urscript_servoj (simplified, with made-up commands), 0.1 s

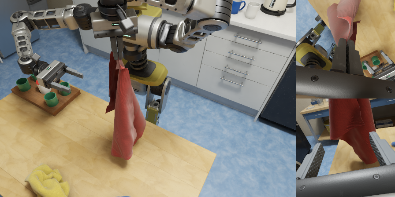R joints 71 72 -83 120 -13 43 -93, 353 -89 1104, -4 99 -11, 100 4 0, 77. L joints 142 30 -101 84 -46 109 -85, 373 132 1308, -1 0 -100, 60 -80 0, 2. Torso joints 448. Base. Camera 832 422 1691, -64 -27 -72, -40 92 1
right: servoj([1.2327, 1.2482, -1.4505, 2.0962, -0.2303, 0.7482, -1.6238])
right: rq_move(77)
left: servoj([2.4763, 0.5159, -1.7688, 1.4707, -0.7966, 1.9026, -1.4827])
left: rq_move(250)
set_torso([0.448])
set_base([0.000, 0.000, 0.0000])

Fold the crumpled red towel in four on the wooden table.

right: servoj([1.2258, 1.2287, -1.4474, 2.0918, -0.2217, 0.7453, -1.6333])
left: servoj([2.4827, 0.5146, -1.7730, 1.4607, -0.8023, 1.9084, -1.6408])
left: rq_move(255)
